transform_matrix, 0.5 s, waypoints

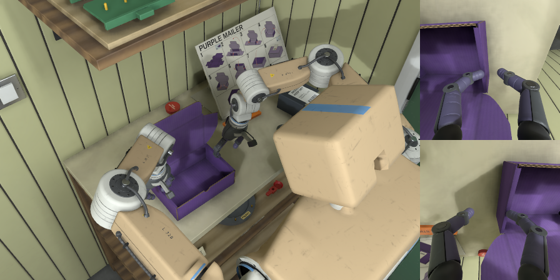R 469 -152 80, 19 8 -98, 5 100 9, 59, tips 0 -38 146, 0 38 144. L 484 122 82, 18 -9 -98, 7 99 -8, 23, tips 0 22 146, 0 -18 143. Base. Camera -123 451 1053, 50 -45 -74, -67 -75 0
right matrix: -0.981 0.048 0.189 0.469 0.064 0.995 0.077 -0.152 -0.185 0.087 -0.979 0.080; gripper: 0.059; thumb: 0.000 -0.038 0.146; index: 0.000 0.038 0.144
left matrix: -0.982 0.066 0.179 0.484 0.051 0.995 -0.086 0.122 -0.184 -0.075 -0.980 0.082; gripper: 0.023; thumb: 0.000 0.022 0.146; index: 0.000 -0.018 0.143
base: 0.000 0.000 0.000

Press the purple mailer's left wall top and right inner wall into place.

right matrix: -0.983 0.048 0.177 0.470 0.057 0.997 0.044 -0.154 -0.175 0.054 -0.983 0.090; index: 0.000 0.037 0.149
left matrix: -0.983 0.064 0.171 0.485 0.054 0.996 -0.065 0.127 -0.175 -0.055 -0.983 0.090; gripper: 0.032; index: 0.000 -0.027 0.151
